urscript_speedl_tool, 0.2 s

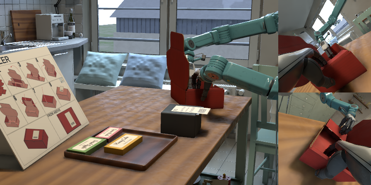R 231 384 1761, 0 100 4, 2 4 -100, 51, tips 15 14 125, 21 80 125, 4 80 125. L 240 332 1563, -10 88 46, 23 47 -85, 51, tips 15 -9 125, 21 -73 125, 4 -77 125. Base. Camera 1253, 0 21 98, 100 0 0

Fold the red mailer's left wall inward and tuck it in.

speedl(in_tool([0.000, 0.000, 0.000, 0.00, 0.00, 0.00]), a=5) # right
rq_move(120) # right
set_thumb([0.000, 0.000, 0.000]) # right
set_index([0.000, 0.000, 0.000]) # right
set_middle([0.000, 0.000, 0.000]) # right
speedl(in_tool([0.007, 0.019, 0.028, -0.47, -0.17, 0.20]), a=5) # left
rq_move(142) # left
set_thumb([-0.001, -0.015, 0.000]) # left
set_index([-0.001, 0.014, 0.003]) # left
set_middle([0.000, 0.017, 0.001]) # left
set_base([0.000, 0.000, 0.00])
